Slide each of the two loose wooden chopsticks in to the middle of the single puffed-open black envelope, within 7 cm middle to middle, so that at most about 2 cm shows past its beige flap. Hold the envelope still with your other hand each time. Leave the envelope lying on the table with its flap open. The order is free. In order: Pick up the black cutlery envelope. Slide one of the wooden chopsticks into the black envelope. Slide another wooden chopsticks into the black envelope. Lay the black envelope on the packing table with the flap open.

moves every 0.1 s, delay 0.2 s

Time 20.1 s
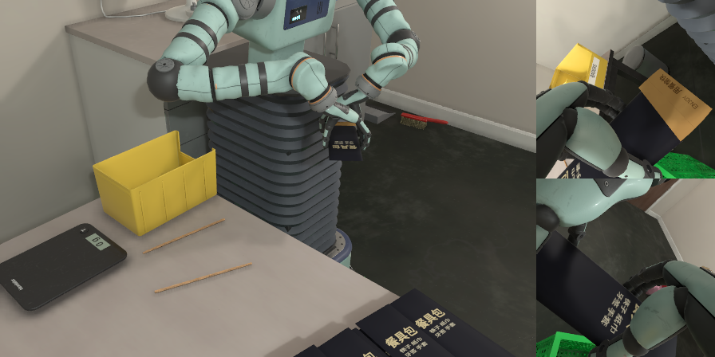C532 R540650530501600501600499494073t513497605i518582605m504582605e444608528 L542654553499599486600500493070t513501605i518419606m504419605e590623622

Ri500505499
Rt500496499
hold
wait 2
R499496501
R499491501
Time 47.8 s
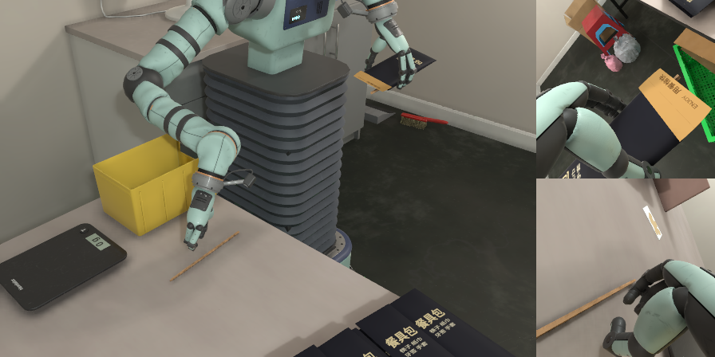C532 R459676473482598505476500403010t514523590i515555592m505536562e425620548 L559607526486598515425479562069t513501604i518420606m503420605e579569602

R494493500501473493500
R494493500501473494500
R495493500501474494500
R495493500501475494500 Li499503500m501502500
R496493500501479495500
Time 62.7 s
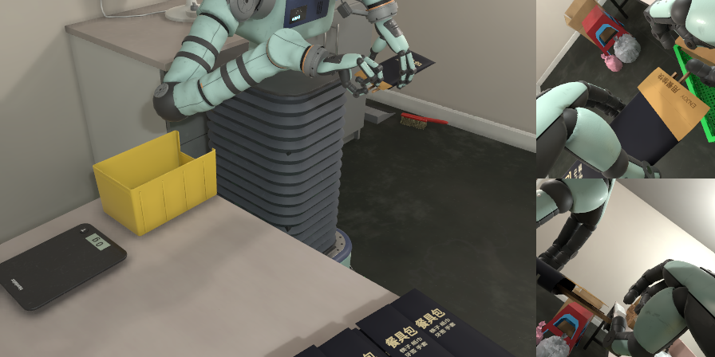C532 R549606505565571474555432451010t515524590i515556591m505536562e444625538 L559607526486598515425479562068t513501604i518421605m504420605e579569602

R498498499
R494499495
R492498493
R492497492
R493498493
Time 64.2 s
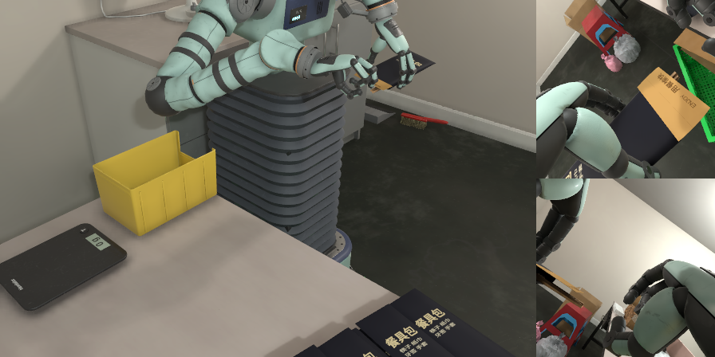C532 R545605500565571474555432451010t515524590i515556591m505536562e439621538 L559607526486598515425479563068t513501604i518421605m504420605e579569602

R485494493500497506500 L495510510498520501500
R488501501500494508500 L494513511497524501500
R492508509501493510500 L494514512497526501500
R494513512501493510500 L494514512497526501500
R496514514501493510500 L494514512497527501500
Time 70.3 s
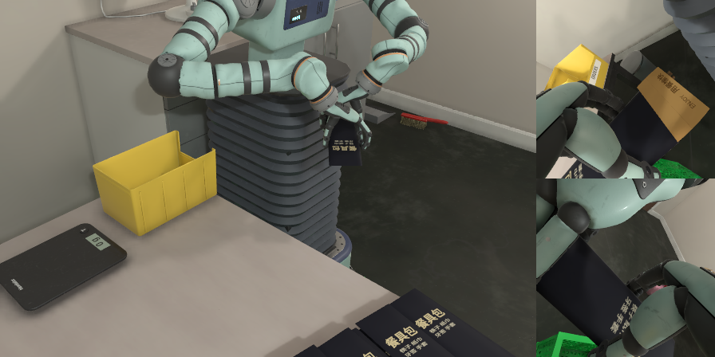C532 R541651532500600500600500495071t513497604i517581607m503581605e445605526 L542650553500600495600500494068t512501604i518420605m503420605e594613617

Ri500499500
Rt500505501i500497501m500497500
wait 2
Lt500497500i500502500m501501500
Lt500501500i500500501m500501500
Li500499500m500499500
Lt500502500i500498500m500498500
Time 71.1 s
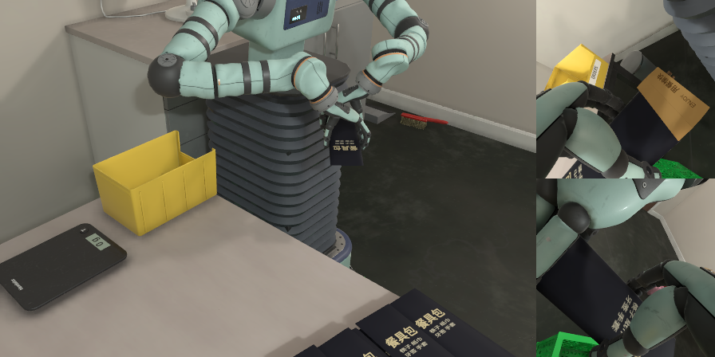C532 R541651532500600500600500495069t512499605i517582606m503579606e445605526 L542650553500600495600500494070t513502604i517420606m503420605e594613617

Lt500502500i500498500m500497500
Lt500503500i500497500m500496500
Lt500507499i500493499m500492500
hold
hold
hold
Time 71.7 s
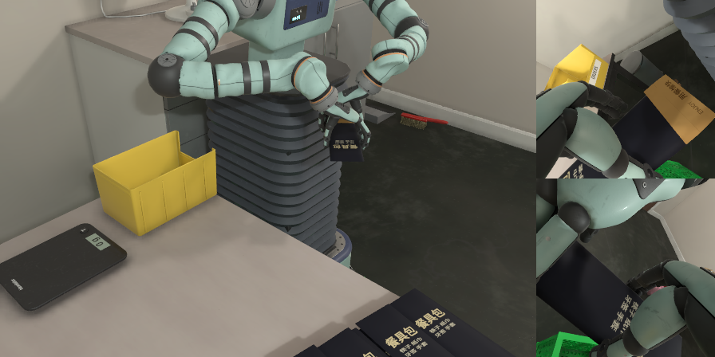C532 R541651532500600500600500495069t512498605i517582606m503579605e445605526 L542650553500600495600500494081t512508604i518413605m503413605e594613617

hold
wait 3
L500495502
Rt501505501m500499500 L500489503
L502483506501500500500
L505479510503499500500
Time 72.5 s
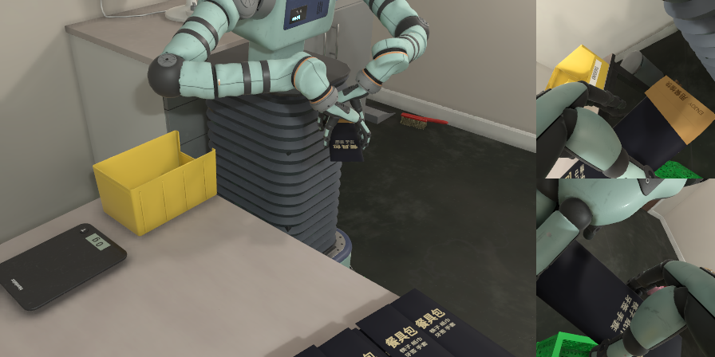C532 R541651532500600500600500495069t512498605i517582606m503579605e445605526 L542650553500600495600500494081t512510603i518411604m503410605e594613617

R498499497500501501500 L512477513504499501500
R493501488500503501500 L521477514
R487504478500506500500 L526478514501500500500
R480507468500509500500e483493507 L528479514
R475508460499511500500e482492508 L525482512
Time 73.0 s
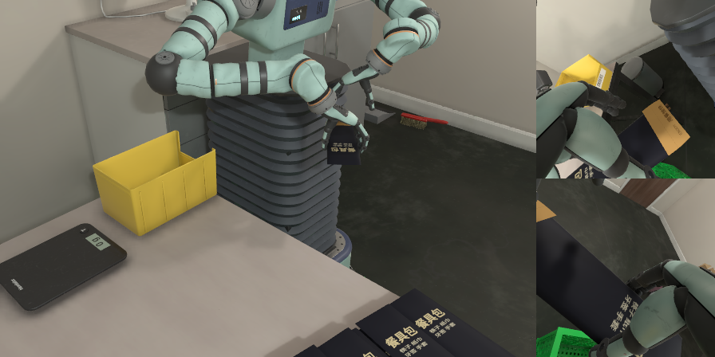C532 R540651529499600500600501493069t513499605i517582606m503579605e444604526 L547639558499600499600501495081t512510603i518411604m503410605e601607619

R472509454499512500500e483490507 L519486509
R471510451499513500500 L515489507
R471510450499513500500 L512492505
R471510449499514500500 L507494504
R471510450500514500500
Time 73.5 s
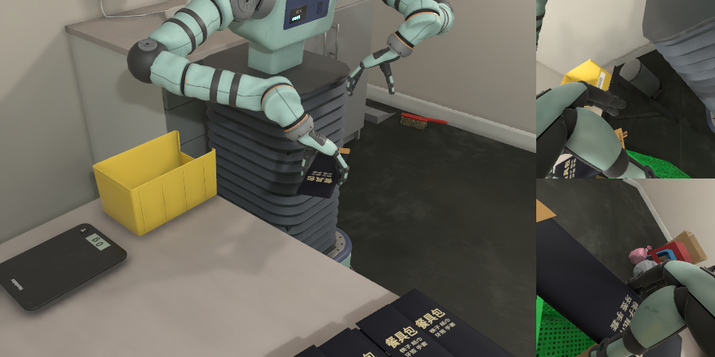C532 R525657504499600500595501470069t513499605i517582606m503579605e434598530 L560631563499600500600501495081t512510603i518411604m503410605e610602625

R470510451500513500500 L500498502
R470510450499513501500
R471510450499514501500
R472510451499514500500
R474511454499513500500
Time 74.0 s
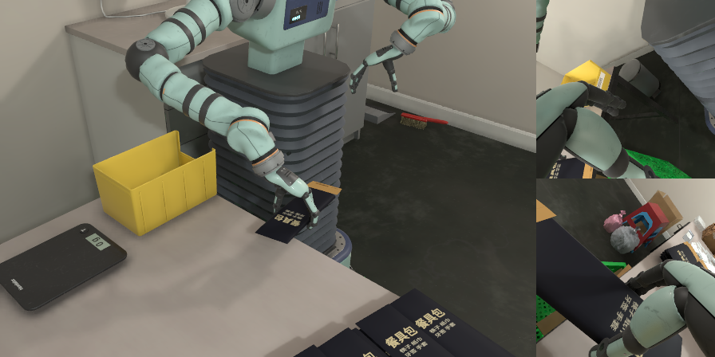C532 R508664475499600501585501447069t513499605i517582606m503579605e433599531 L561630564500600500600500495081t512510603i518411604m503410605e611601626

R477512460499511500500
R483514471499508501500
R490517484499505501500
R496517494
R500514499
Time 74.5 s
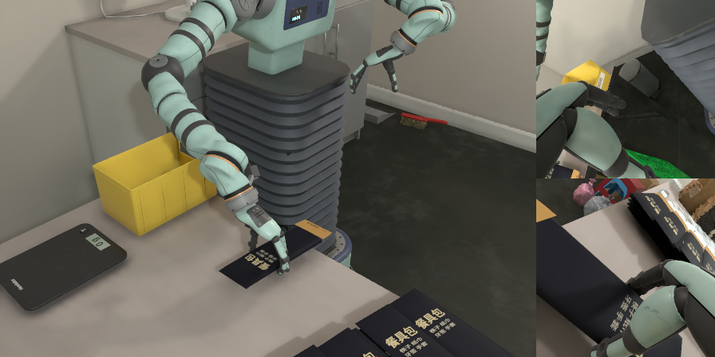C532 R496672454500600501573501431069t513499605i517582606m503579605e441606529 L561630564500600500600500495081t512510603i518411604m503410605e612601626

R501511501
R501508502t500504500i500497500
R501505502
R500503502
R500501502
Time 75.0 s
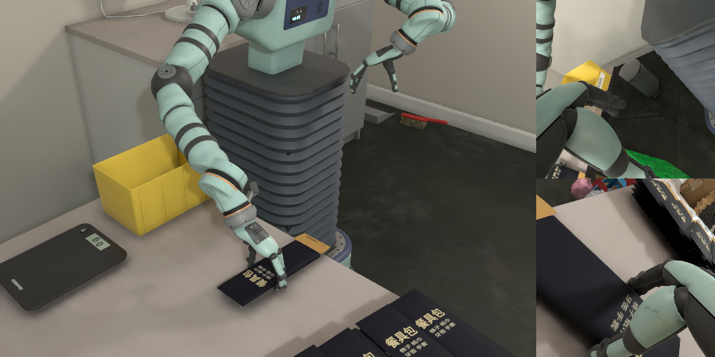C532 R495679452499600501572501431069t513499605i517582606m503579605e445612529 L561630564500600500600500495081t512510603i518411604m503410605e612601626

hold
Rt499505500i500497500m501498500
hold
hold
Rt500502500i500499500m500499500
R500499502t501500500i500501500m499500500
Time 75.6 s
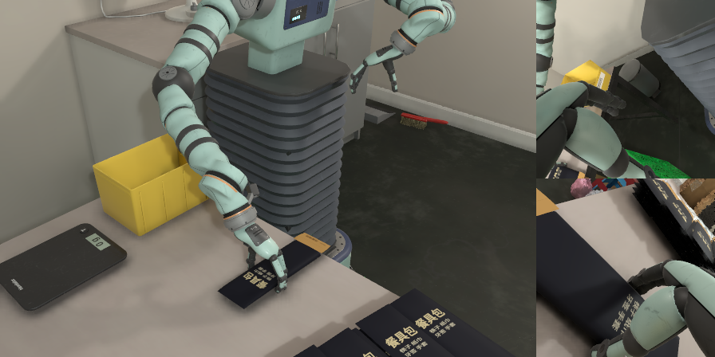C532 R495680452500600500572500431068t512499604i517581606m503579605e446613529 L561630564500600500600500495081t512510603i518411604m503410605e611601626

Rt501499500m500501500
Rt501498500i500502500m500502500
Rt500497500i500502500m500503500
Rt500497500i500503500m500504500
Rt500492499i500504499m500512500
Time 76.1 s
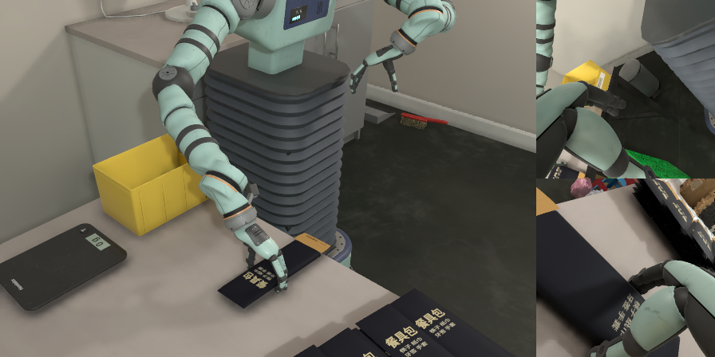C532 R495680452500600500572500431071t513498604i518583605m503579605e446613529 L561630564500600500600500495081t512510603i518411604m503410605e611601626

Rt500494499i500504499m500513500
Rm500513500
hold
Ri500501500
hold
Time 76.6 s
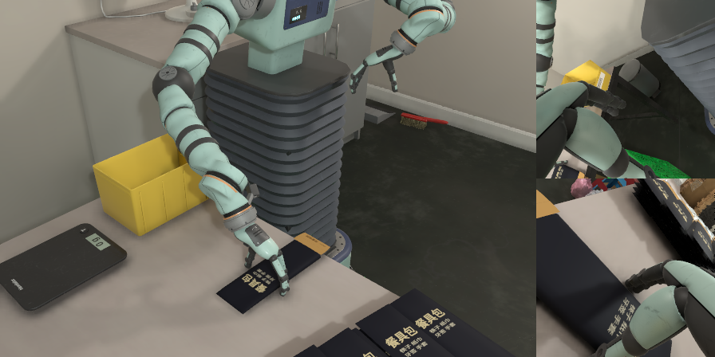C532 R495680452500600500572501431081t513490603i518588604m503592605e446613529 L561630564500600500600500495081t512510603i518411604m503410605e611601626

Rm501500500
Rm501498500
Rm501497500
Rm500496500
hold
Rm500496501
Rm500496501
hold
Rm500496501
hold
hold
Rm500496501
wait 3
Rm499496500
hold
hold
Rm500498501
hold
Rm500499501
hold
hold
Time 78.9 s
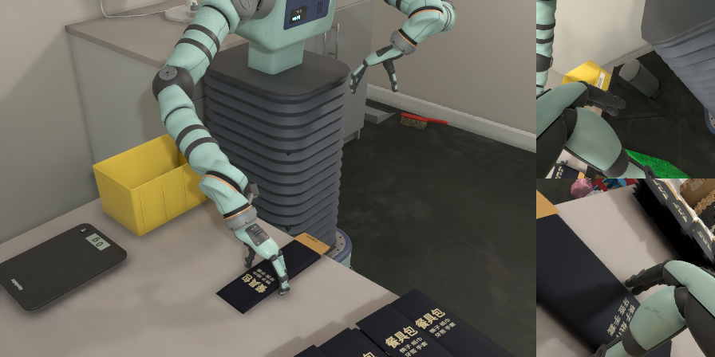C532 R495680452500600500572500431081t513490603i518588604m503588605e446613529 L561630564500600500600500495081t512510603i518411604m503410605e611601626

Rm500499500
Rm500500501
hold
Rm500501500
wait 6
Rm501501500
Rm501502500
hold
hold
Rm500502500
R500497501
R500492501
R501486502
R502481504m500499500
R505476510 L500498502
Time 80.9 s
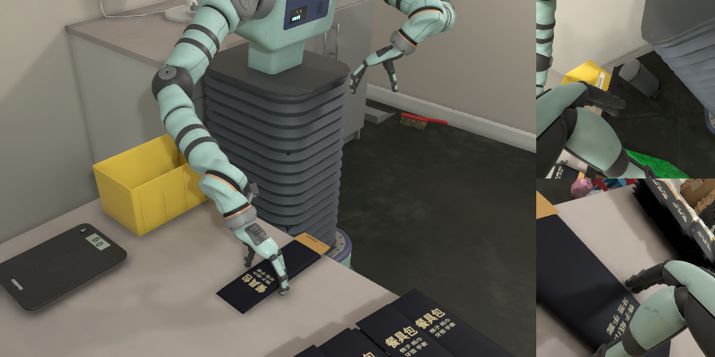C532 R495679452500600501572501431081t513490603i518588604m504591605e445612529 L561630564500600500600500495081t512510603i518411604m503410605e611601626

R510473519499501500500
R515472529
R519473536
R519476535
R516481529501500499500
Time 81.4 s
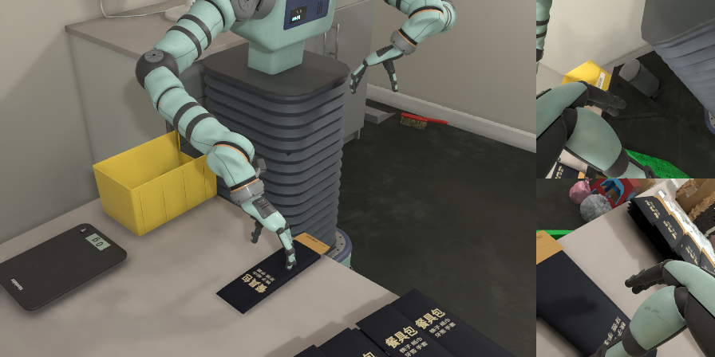C532 R499667460499600499571500430081t513490603i518588604m504590605e437602529 L561630564500600500600500495081t512510603i518411604m503410605e612601626

R512485522
R509488516
R505492511
R502496506
hold
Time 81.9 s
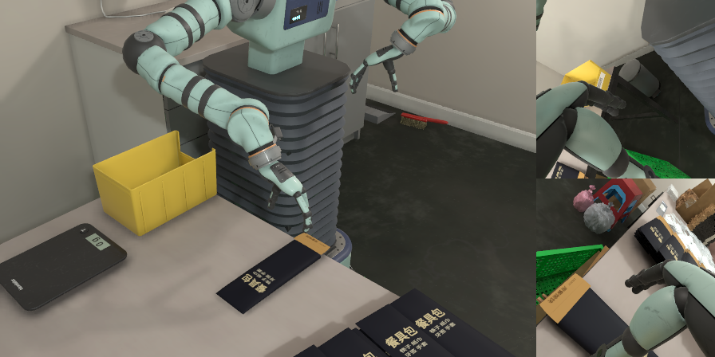C532 R507658473500600500571500430081t513490603i518588605m504590605e432594530 L561630564499600500600501495081t512510603i518411604m503410605e611601626

hold
hold
hold
hold
hold
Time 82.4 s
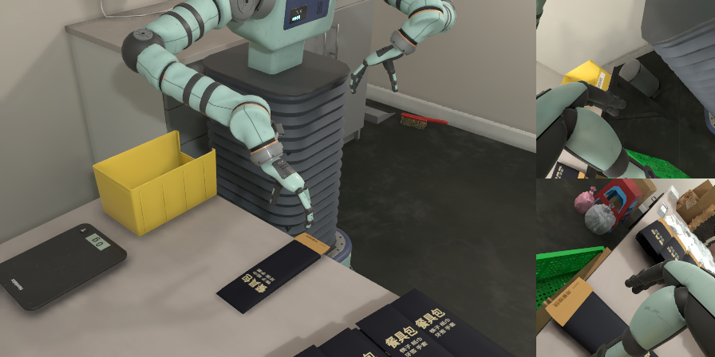C532 R508658475500600500571500430081t513490603i518588605m504590605e432593530 L561630564500600500600500495081t512510603i518411604m503410605e611601626

hold
hold
hold
hold
hold
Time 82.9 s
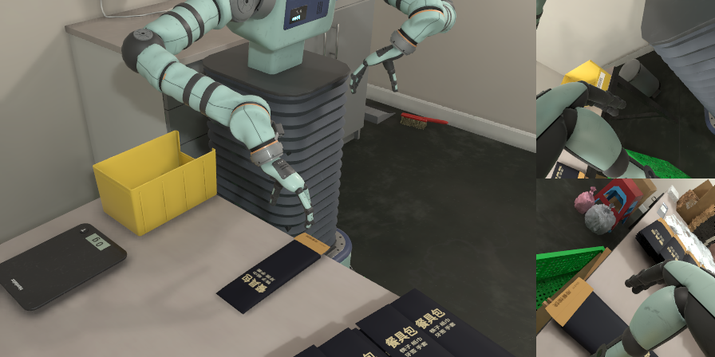C532 R508658475500600500571500430081t513490603i518588605m504590605e432593530 L561630564500600500600500495081t512510603i518411604m503410605e611601626

done
